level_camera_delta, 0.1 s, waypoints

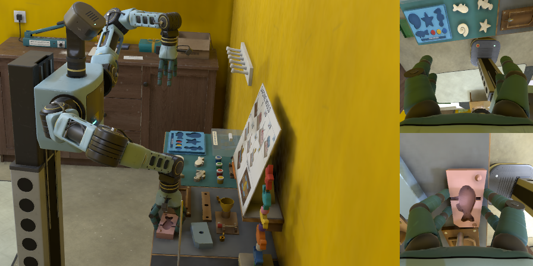R -44 989 1506, 1 100 0, -99 1 11, 51, tips 19 -33 131, 19 34 131, -19 34 131, -19 -33 131. L -86 640 1996, 0 100 0, -12 0 -99, 112, tips 19 66 131, 19 -66 131, -19 -66 131, -19 66 131. Base. Camera 1011, 3 40 92, 100 -6 0

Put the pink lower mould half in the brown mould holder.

R500462501500500500484t500528490i500458483m500460483r500541483 L500500500 B500500500
